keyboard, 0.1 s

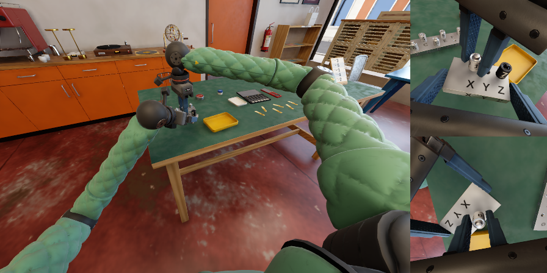R -94 314 558, 0 100 0, -54 0 84, 25. L -93 334 527, 30 53 79, 93 0 -36, 100. Camera 1297, 0 65 76, 100 0 0

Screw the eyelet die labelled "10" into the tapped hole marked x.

R> d1 s1 x25 L> x10
